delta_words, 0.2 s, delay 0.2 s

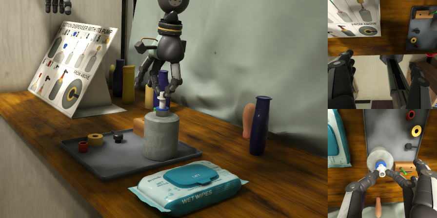R 8 204 928, -6 100 7, -67 -9 74, 11, tips 0 -15 145, 23 77 145, 0 14 147, -23 77 145. L -325 15 1196, 0 100 0, 51 0 -86, 126, tips 0 76 145, 23 -74 147, 0 -74 147, -23 -74 147. Base. Camera 389, 1 26 96, 100 -5 0

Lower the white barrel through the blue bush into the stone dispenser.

R down 27 tipaway 0 close 11t500510497i500500500m500481491r500500500 L right 0 B500500500
